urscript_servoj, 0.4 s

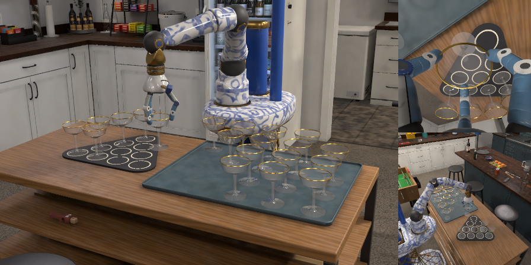R joints -33 49 -64 83 44 75 26, 579 -42 169, 0 -1 -100, 50 -87 1, 77, tips 0 -46 146, 40 23 146, -40 23 146. Torso joints 590. Base. Camera 1925 849 633, -84 -45 -31, -47 88 -2
servoj([-0.5830, 0.8591, -1.1186, 1.4563, 0.7727, 1.3066, 0.4536])
rq_move(117)
set_thumb([0.000, -0.046, 0.146])
set_index([0.040, 0.023, 0.146])
set_middle([-0.040, 0.023, 0.146])
set_torso([0.590])
set_base([0.000, 0.000, 0.0000])

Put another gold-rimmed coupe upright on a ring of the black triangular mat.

servoj([-0.3823, 0.8606, -1.1203, 1.4089, 0.7660, 1.3408, 0.2932])
rq_move(144)
set_thumb([0.000, -0.037, 0.144])
set_index([0.027, 0.016, 0.144])
set_middle([-0.028, 0.016, 0.144])
